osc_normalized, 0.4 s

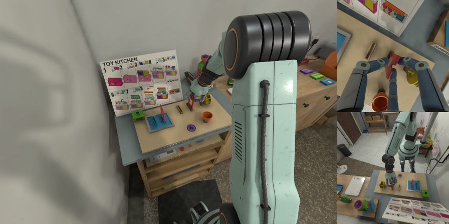R 494 -288 95, 38 -3 -92, -22 -97 -6, 23, tips 0 -19 147, 17 10 146, -17 10 146. Camera 42 166 634, 58 -38 -72, -55 -84 0

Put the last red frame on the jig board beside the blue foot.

[0.005, 0.001, -0.024, 0.000, 0.000, 0.000, 0.77, 0.000, 0.031, 0.000, -0.026, -0.012, 0.000, 0.020, -0.019, 0.000]
